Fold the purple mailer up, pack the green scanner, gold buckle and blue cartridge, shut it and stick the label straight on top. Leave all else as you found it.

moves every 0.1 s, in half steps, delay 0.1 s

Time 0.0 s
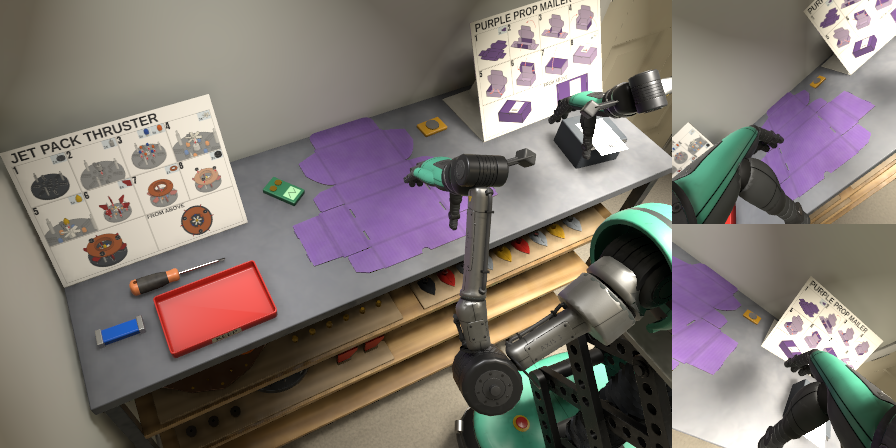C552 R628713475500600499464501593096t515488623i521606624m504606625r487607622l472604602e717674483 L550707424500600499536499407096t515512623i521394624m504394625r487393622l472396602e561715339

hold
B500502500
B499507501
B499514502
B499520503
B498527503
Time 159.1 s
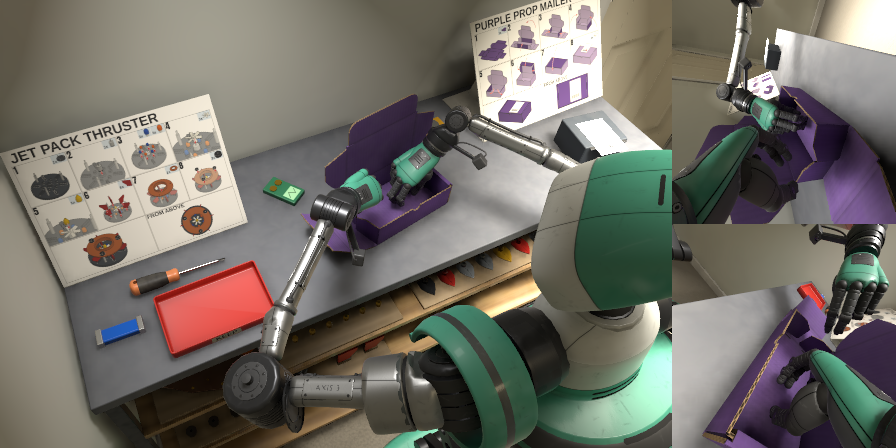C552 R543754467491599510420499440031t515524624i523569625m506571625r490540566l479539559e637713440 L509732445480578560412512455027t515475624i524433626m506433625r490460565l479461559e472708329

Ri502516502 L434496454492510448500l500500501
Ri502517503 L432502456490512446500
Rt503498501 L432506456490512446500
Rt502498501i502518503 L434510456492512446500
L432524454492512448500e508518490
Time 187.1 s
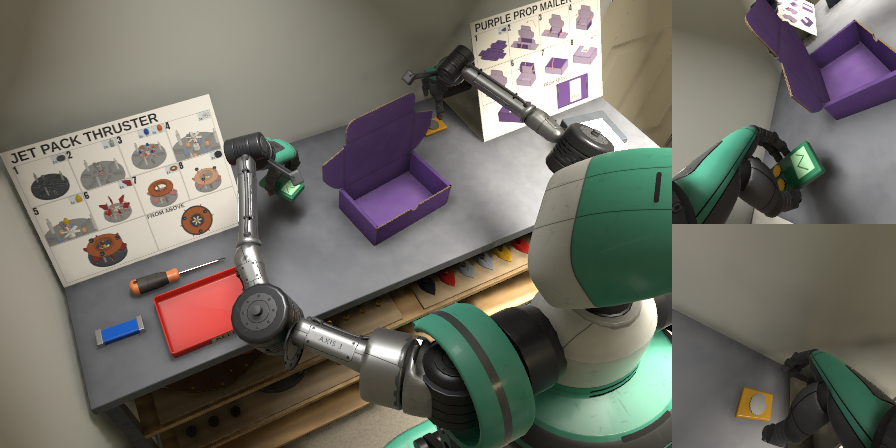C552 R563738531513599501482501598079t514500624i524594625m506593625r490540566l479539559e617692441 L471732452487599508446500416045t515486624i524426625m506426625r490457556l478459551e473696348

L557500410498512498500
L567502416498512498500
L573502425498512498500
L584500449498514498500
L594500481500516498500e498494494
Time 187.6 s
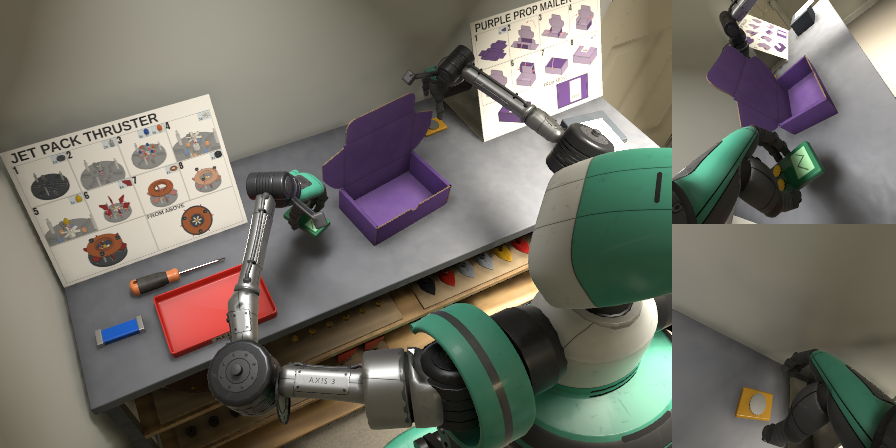C552 R563738531513599501482501598079t514500624i524594625m506593625r490540566l479539559e617692441 L490732432489599509437500422045t515486624i524426625m506426625r490457556l478459551e469696329

L592502521500514498500e504504538
L586500551498512500500
L584500567498512500500
L582500569500512498500
L580500569502512498500
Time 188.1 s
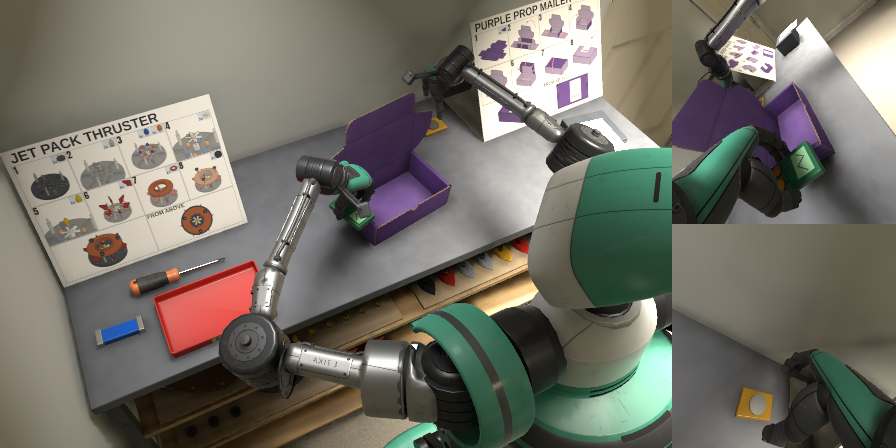C552 R563738531513599501482501598079t514500624i524594625m506593625r490540566l479539559e617692441 L513733444490599509428500430045t515486624i524426625m506426625r490457556l478459551e473699347

L580498567502512500500
L580500567500512500500e543498584
L580500569500512500500e549494582
L580498571502510500500e555494578
L574500565502510500500
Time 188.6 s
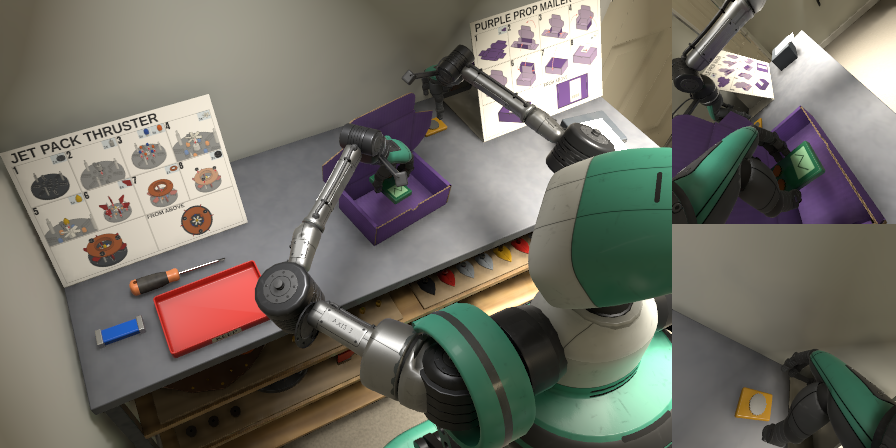C552 R563738531513599501482501598079t514500624i524594625m506593625r490540566l479539559e617692441 L535733463492599510421499439045t515486624i524426625m506426625r490457556l478459551e486699370

L546500538
hold
L498498500
hold
L500504500502500500500
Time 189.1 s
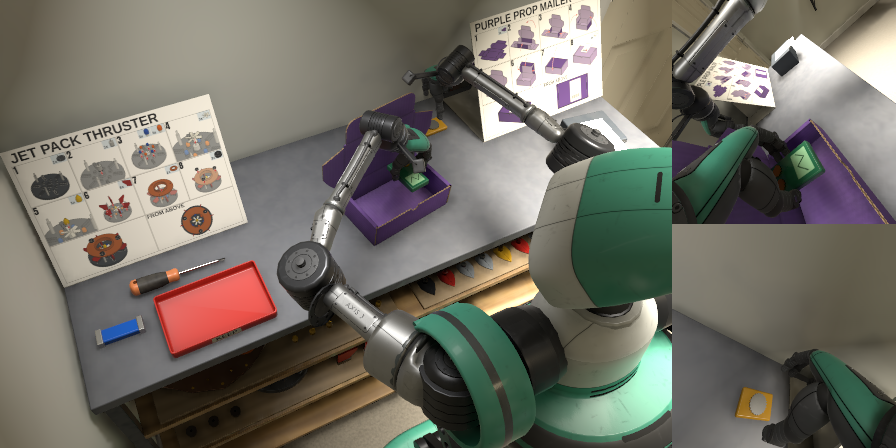C552 R563738531513599501482501598079t514500624i524594625m506593625r490540566l479539559e617692441 L541733468492599511419500441045t515486624i524426625m506426625r490457556l478459551e491699375

L508536504
L512568506502502500500
L510578504
L504572502
L502558500
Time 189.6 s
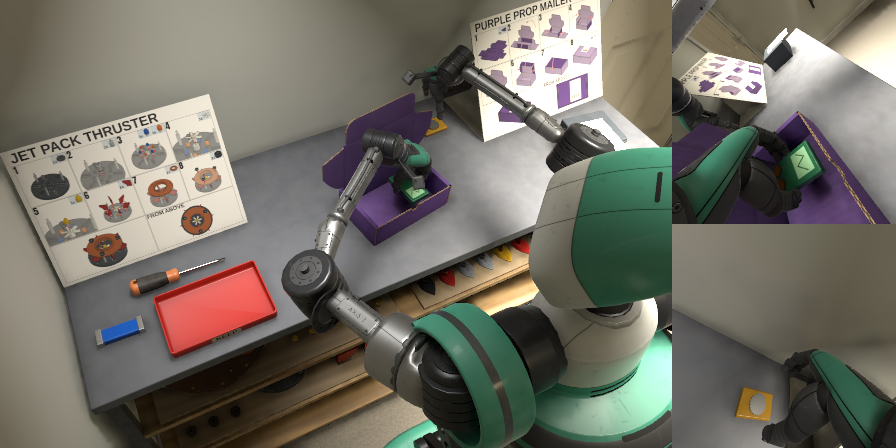C552 R563738531513599501482501598079t514500624i524594625m506593625r490540566l479539559e617692441 L543749469492599512419500442045t515486624i524426625m506426625r490457556l478459551e493706375

L500540500t501487499i499508499m500506499
L500520500t500496500i500503500m500502500
Lt500501500i500499500m500499500
Li500498500m500498500
Lt500501500i500498500m500498500
Lt500502500i500498500m500498500
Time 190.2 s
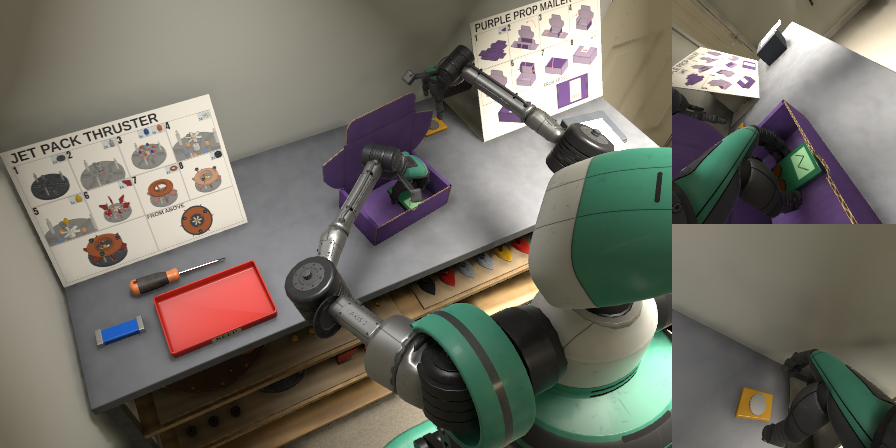C552 R564738531513599501482501598079t514500624i524594625m506593625r490540566l479539559e617692441 L543754469492599512419500442050t515489625i524424626m506424625r490457556l478459551e494709374

Lt500504500i500496500m500496500
Lt500503500
Lt500500499
Lt500499500
hold
Lt500499500i500498500m500499500r500501502l500501502
Lr500502506l501502505
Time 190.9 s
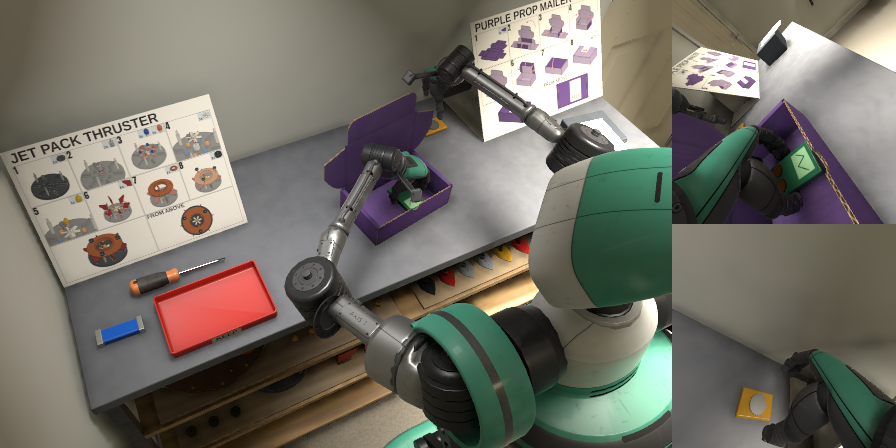C552 R564738531513599501482501598079t514500624i524594625m506593625r490540566l479539559e617692441 L543754469492599512419500442055t515490624i524420626m506420625r490457556l478459551e494709374

Lt500498500m500499500r500501504l500501504
Lt500499500m500499500r500500504
R502504498 L500496500r500500503l500500502
R506532496 L500486500r500500502e494488502
R510560494500498500500 L500468500r500500502l501500502
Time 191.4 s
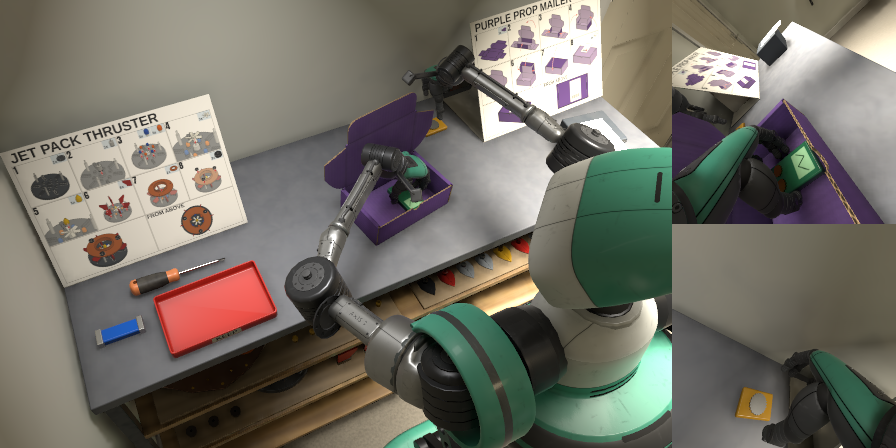C552 R564739531513599502482501598079t514500624i524594625m506593625r490540566l479539559e618694441 L543754469492599512419500442055t515489624i524419626m506419625r490459563l478460556e493708374

R508564494 L500436500r500500502l501500502
R504552496 L498406496500498500500t500497500i499503500m500503500r500501503l501501503
R502542498 L486402484500494500500t500496500i499502500m500502500r500501502
R500536498t501503500i500497500m500497500 L468416470500490500500t500491499i499504499m500504499r500501499l500500499
R498520498t501505500i500494500m500495500 L444450452500484500500t500499500i500501500m500501500r500501500l500499500e452478452
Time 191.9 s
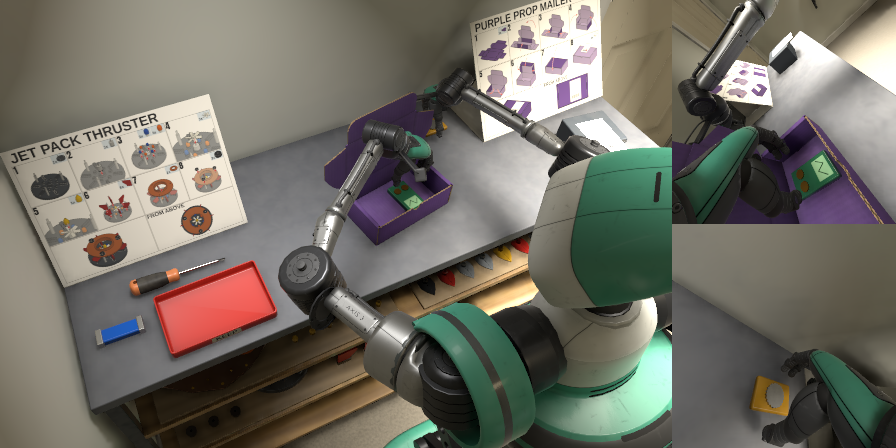C552 R565754530513599501482501598079t515500624i524594625m506593625r490540566l479539559e619701441 L541734467491599512421501439050t515486624i523421626m506421625r490459566l479461560e488699373

R500506500t500505500m500495500 L426482437498478500500e443490428
Rt500505500i500494500m500495500 L418498429498474498500r500500501l500500501e443498416
Rt500505500i500494500m500495500 L418502429500474500500e449498410
Rt500505500i500494500m500495500 L418502431500476500500e457494410
Rt500504500i500494500m500495500 L420500431498476500500
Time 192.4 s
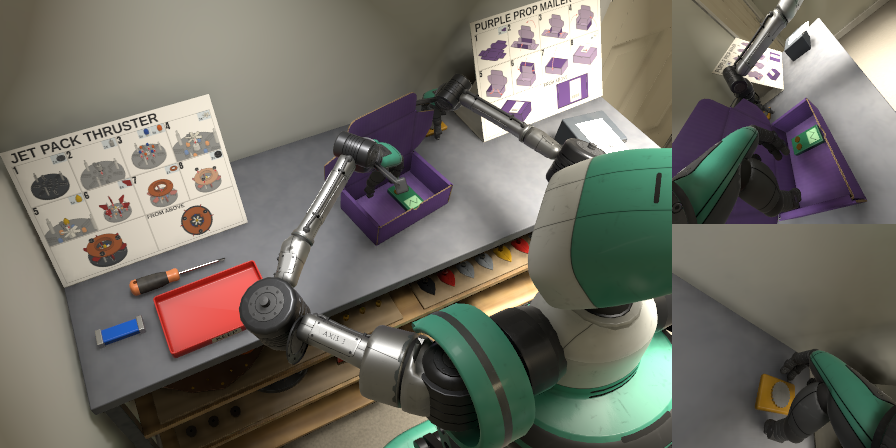C552 R565755530513599502482501598063t515508624i524587625m506585625r490540566l479539559e619701440 L520729450489599511436501424049t515485624i523421626m506421625r490460566l478461560e474697350

Rt500504500i500494500m500495500 L418502431498474500500
Rt500504500m500495500 L416502433498474500500
Rt500504500i500494500m500495500 L412504437498474500500
Rt500504500i500494500m500495500 L410504443498474500500
Rt500499500m500501500 L408506447498476500500
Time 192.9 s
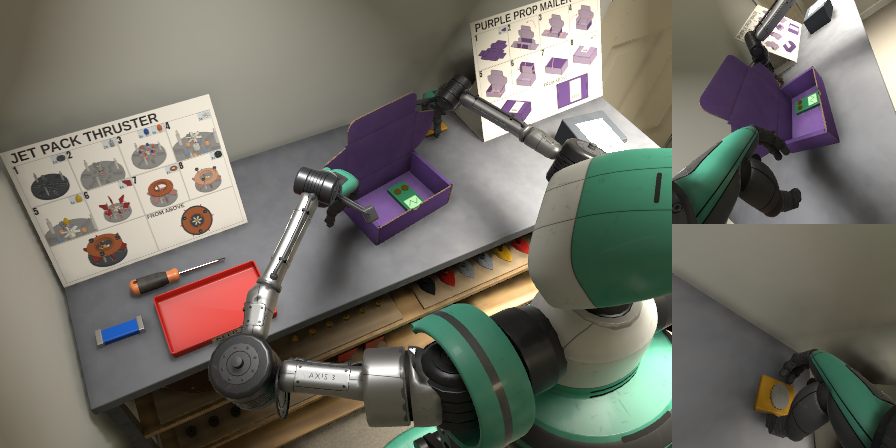C552 R565755530513599502482500598052t515513624i524582625m506578625r490540566l479539559e619701440 L497730432487599507456501410049t515485624i523421626m506421625r490460566l478461560e468694326

Ri500495500m500501500 L406506451500476500500
Ri500495501 L406506451500474500500
R500502498498500498500i500495500 L406506451500474500500
Ri500495500 L406506451500474500500
Ri500495500 L404508451498474500500
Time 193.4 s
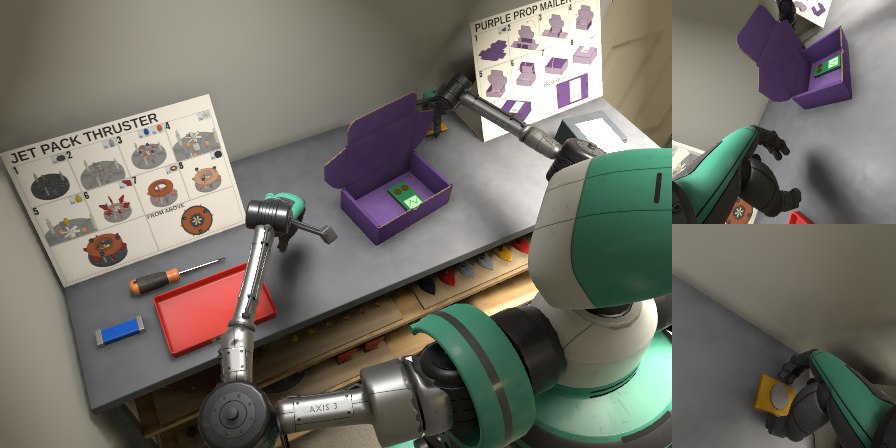C552 R565755530513599502482501598052t515512624i524578625m506579625r490540566l479539559e619701440 L471732418486599504479501402049t515485624i523421626m506421625r490460566l478461560e470689308

Ri500495500 L404506453498476500500
Ri500495500 L406506451500476500500
Ri500494500 L406506451500474502500
L404506451500474502500
Ri500494500 L406506451500474500500
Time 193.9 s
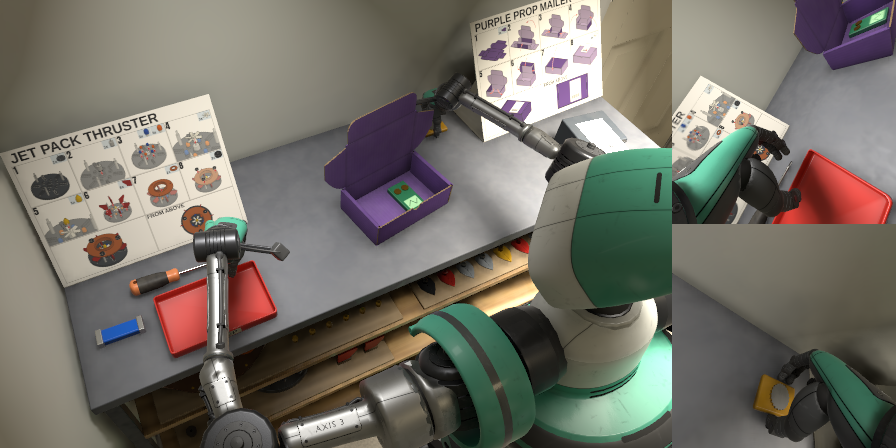C552 R565755530513599502482501598050t515512624i524575626m506579625r490540566l479539559e619701440 L445734405486599500502501400049t515485624i524421626m506421625r490460566l478461560e472684299

Ri500493500 L406506451500474500500
Ri500493500 L404508451500476500500
Rt500501500i500497499 L404508453500476500500
Rt500508499i499495498m500497499 L406506453500474502500
Rt501515499i499493498m500494499r500500497l501500498 L406506451498474502500
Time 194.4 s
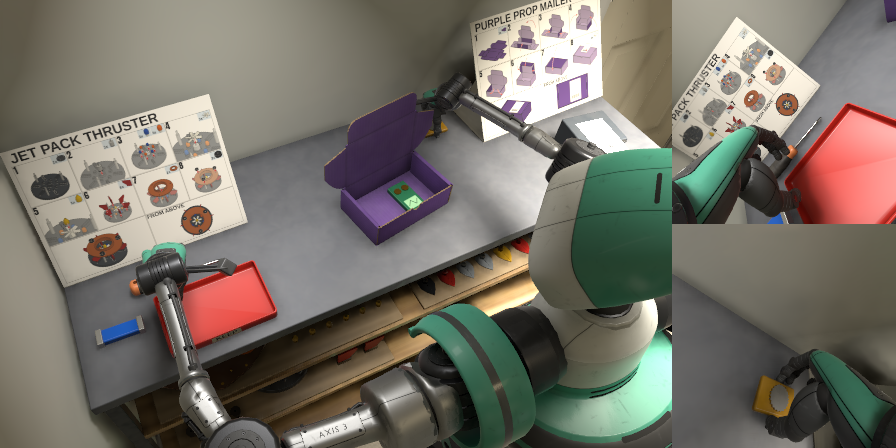C552 R565755530513599502482501598049t515511624i524572626m506579625r490540566l479539559e619701440 L419736391487599497526501403049t515485624i523421626m506421625r490460566l478461560e473683297

Rt501518498i499490498m500492498 L404506451498474500500
Rt501516498i499489498m500494499r500500497l501500497 L412506455500476500500
Rt501516498i499487498m500493499r500500497 L446504472500486502500
Rr500500497l501500497
Ri499488498r500500497 L500498500
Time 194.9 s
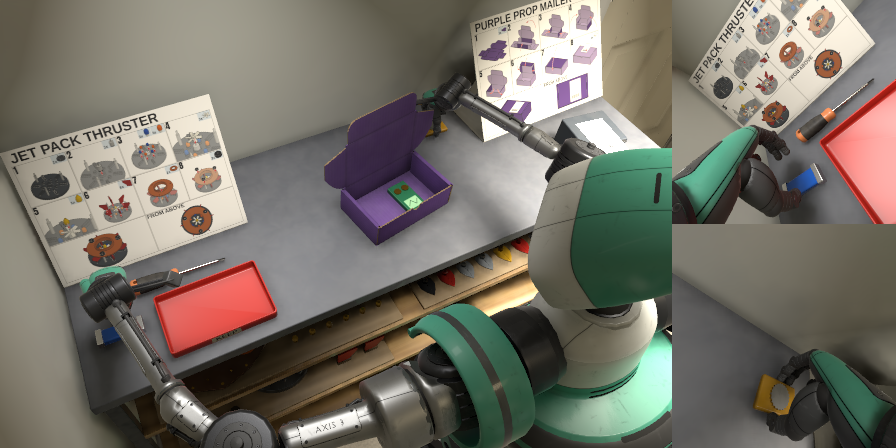C552 R565755530514599502482501598045t515514624i524572626m506576625r490540562l479539556e619701440 L399737381487599495543501410049t515485624i523421626m506421625r490460566l478461560e472685300

hold
Rr500501497l500500498
hold
L500500502
Rr499501499l500501499
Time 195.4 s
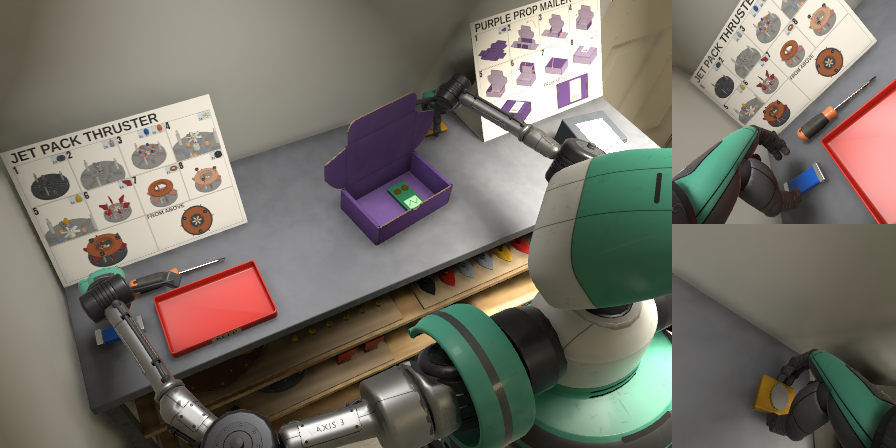C552 R565755530513599502482501598045t515514624i524572626m506576625r491540558l479539552e619701440 L399737381487599494543501410049t515485624i523421626m506421625r490460566l478461560e472685300

hold
hold
R502466498r500501499l500501499
R504428496498498500500
R504398490500494500500 L502498500
R508400474500486500500r500502499l500501500
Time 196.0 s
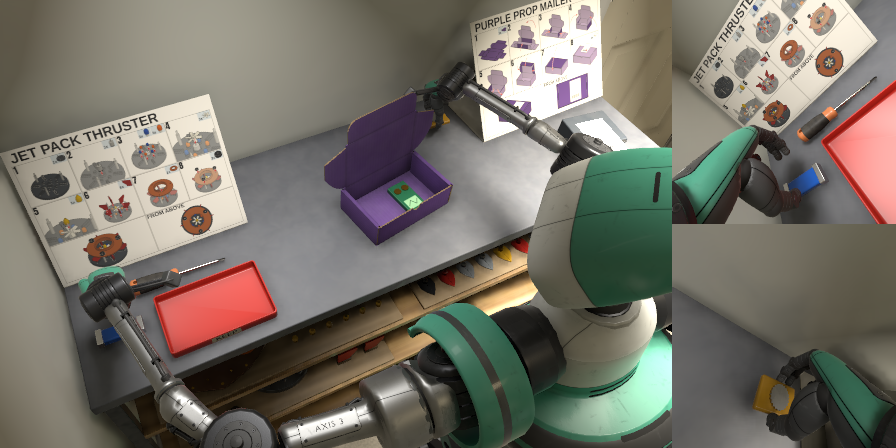C552 R565742529514599502480501598044t515514624i524571626m506576625r490542556l478541551e623697442 L399737381487599494543501410049t515485624i524421626m506421625r490460566l478461560e472685300

R514428452500472500500
R522466430498458500500e606518509
R529488414498450500500e614522499
R531496404498446500500e612522489
R531498400498442500500e602514483
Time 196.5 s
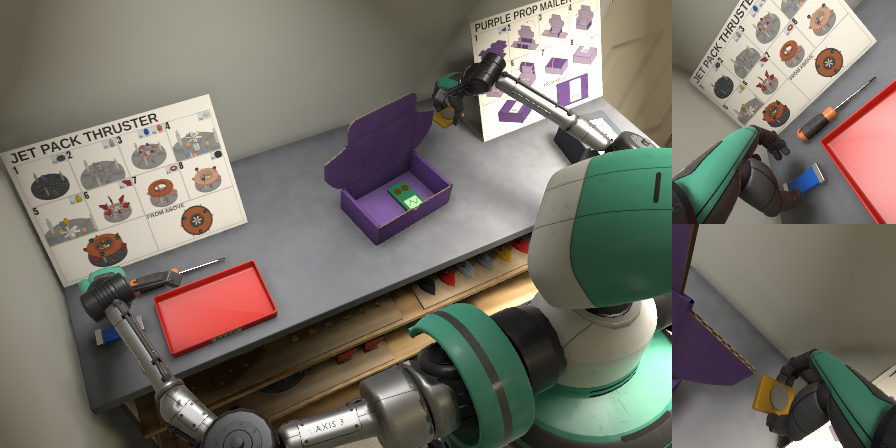C552 R571732510512599507445500583044t515514624i524571626m506576625r490543556l478542551e650701443 L399737381487599494543501410049t515485624i524421626m506421625r490460566l478461560e472685300

R527502400498440498500
R515500406498440498500
R497502412498442500500
R473502422498442500500
R448502430498442500500
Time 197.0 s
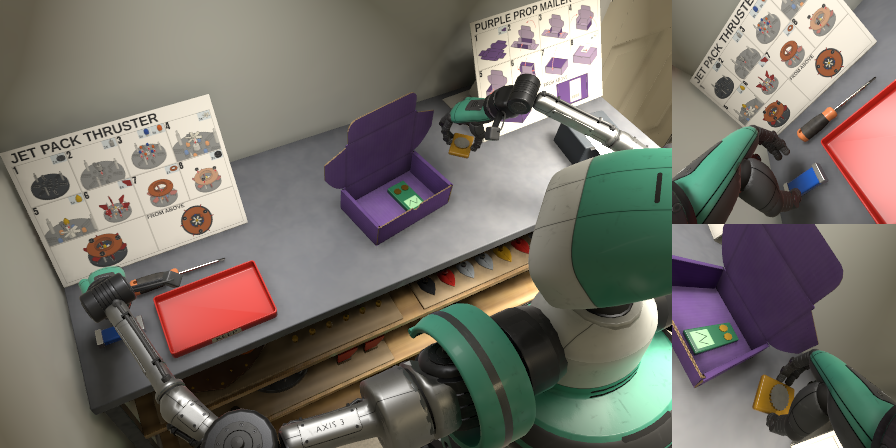C552 R572732486507599513409501542044t515514624i524571626m506576625r490543556l478542551e666703438 L399737381487599494543501410049t515485624i524421626m506421625r490460566l478461560e472685300

R430502436498440500500
R420502441498442500500
R416500443498442500500
R416500443500442500500
R416500443500442500500
